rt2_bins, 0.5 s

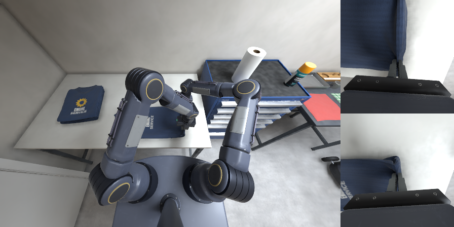R 549 -89 879, -1 7 -100, 5 -100 -7, 5. L 379 -90 879, 3 7 -100, -4 -100 -7, 5. Base. Head 0 57. Camera 44 -1 1587, 54 0 -84, 0 -100 0

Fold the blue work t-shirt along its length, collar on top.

0 128 119 115 153 132 120 255 128 119 115 152 123 136 255 128 128 128 128 128
